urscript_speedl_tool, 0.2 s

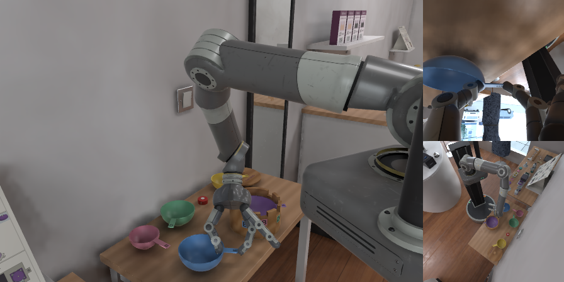R 44 611 775, -6 79 -61, 99 -2 -12, 39, tips 0 -33 176, 30 125 157, 0 29 178, -30 125 157. Base. Camera 678, -1 35 94, 100 2 0

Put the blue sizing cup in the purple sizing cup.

speedl(in_tool([0.000, 0.000, 0.000, 0.00, 0.00, 0.00]), a=5)
rq_move(219)
set_thumb([0.000, 0.060, -0.020])
set_index([0.000, -0.031, 0.029])
set_middle([0.000, -0.085, -0.030])
set_ring([0.000, -0.035, 0.029])
set_base([0.000, 0.000, 0.00])
